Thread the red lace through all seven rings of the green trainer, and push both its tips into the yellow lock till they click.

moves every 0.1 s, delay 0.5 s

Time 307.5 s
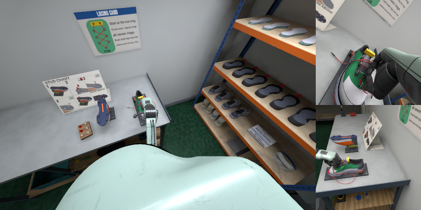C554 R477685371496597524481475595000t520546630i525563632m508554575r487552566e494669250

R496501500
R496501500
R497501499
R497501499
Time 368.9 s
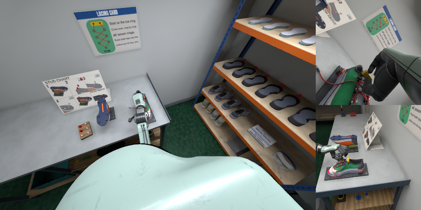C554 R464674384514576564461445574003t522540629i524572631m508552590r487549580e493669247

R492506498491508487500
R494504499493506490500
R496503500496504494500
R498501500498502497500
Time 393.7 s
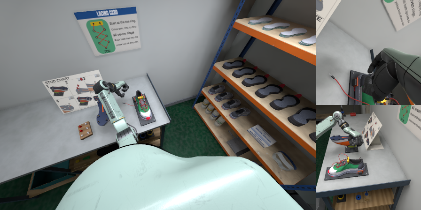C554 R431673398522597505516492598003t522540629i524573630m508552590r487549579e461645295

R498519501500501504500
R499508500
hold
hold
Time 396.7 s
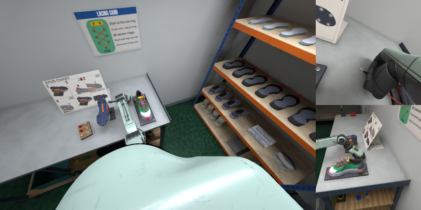C554 R425710400492600499499500600000t523549626i526565628m508553583r487549574e470651292

R500499500t500502499m500500504r500500503
R501490500500499499500m500500504
R502478500500499497500m500500503r500500502
R504464499499499492500
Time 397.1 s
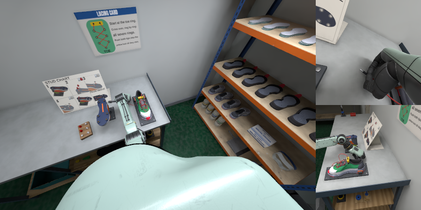C554 R424710400492600500499500600000t522548628i525565629m508553578r487550571e470651292

R506455497499498487500
R511454492498497481500r500500501
R515457486497496476500m500500501
R516459484496496473500
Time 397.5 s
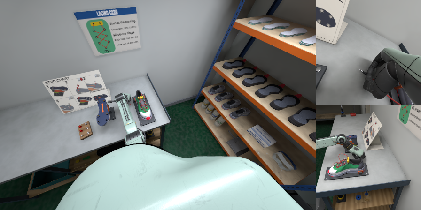C554 R425707400493600500498500600000t522548628i525564630m508553582r487550573e470651292

R517462484496496472500r500500501
R516467485496496472500m500500501
R515471486496496472500
R514477488496496471500
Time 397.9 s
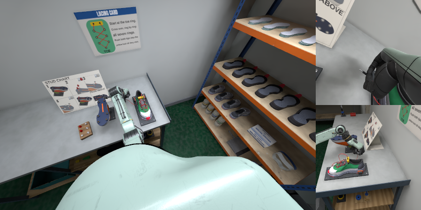C554 R430689397516599498495503600000t522548628i525564630m508553583r487550574e465648294

R514482490497496471500t501503499i501497499
R513486491497495472500t501504498
R513488491497495473500t501505498i501496498
R512490493497496475500m500500499r500500499
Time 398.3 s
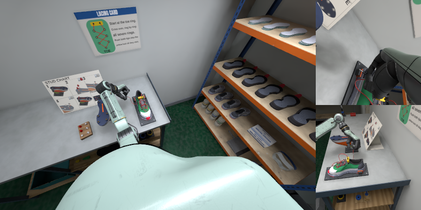C554 R439672390553585496491510599000t522548628i525564630m508552585r487550575e458645294

R511492494497497477500t500506497i500495497
R509494495498498483500t501507497i501494497
R505496496499498489500m500500498r500500499
R502497498500499494500t501508496i501493496r500500498
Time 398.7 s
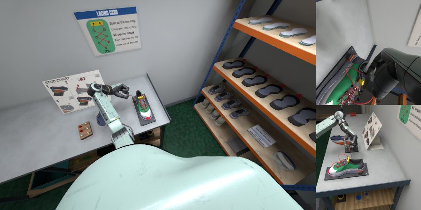C554 R446663386583556498490519598000t523548628i526564630m508552585r487550575e454644292

R501499499i501492496m500500497r500501497
Rt501509495m500500496r500501497
Ri502491495r500501497
Rt502510495m500500497r500501497
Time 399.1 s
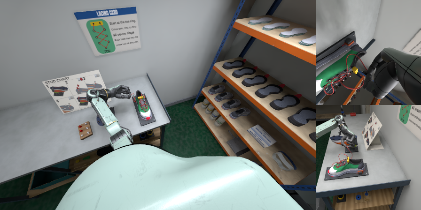C554 R451659383596529500492525597000t522549628i525564630m508552584r487550574e453645289

Rm500501497
Rr500501498
hold
R501500501500499499500
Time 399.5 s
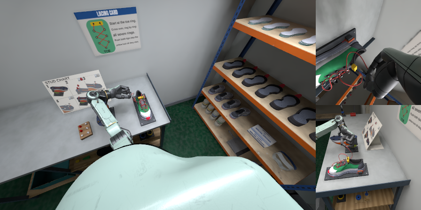C554 R451658383597526500493525597000t522549629i525564630m508553580r487551571e453646289

R504499501503495498500
R507498502506491497500
R510497503508487495500t501511493i501489494
R513496505510483493500t501510494i501490495
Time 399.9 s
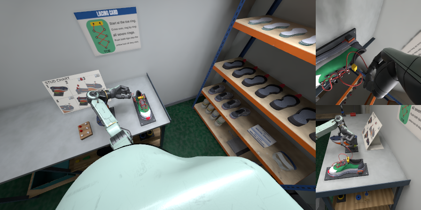C554 R451658383597526500493525597000t523549629i526564630m508554576r487552568e453646289

R514497505512482492500t502513493i503488493
R513498504512482491500t502515491i503486491
R511500504512481491500t503517490i504484490
R510503503512481492500t503518489
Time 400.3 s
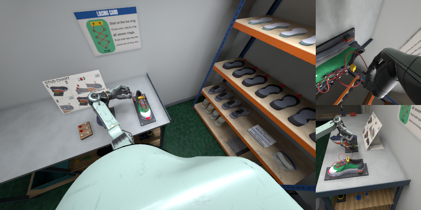C554 R454657384597522511484520597000t523549629i526564630m508554576r487552568e459652283

R509504502512481492500i504483489
R508506502511483492500t503519488r500499501
R506510502509486494500t503518489m500500501
R505514502506490496500t503515491i503486491
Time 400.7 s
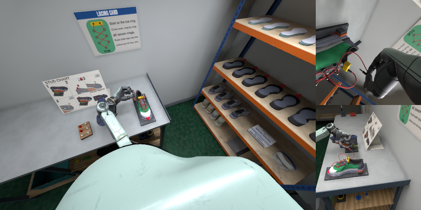C554 R459656388592507539460507592000t522549629i525564631m508554576r487552568e472662269

R503514501503495497500t502512493i502488493m500500502r500500501
R502511501t502510495i502491495m500500502r500499502
R501505501t500507496i500494496m500500502
R500502500500499500500t499504498i497496498m500499502r500499502
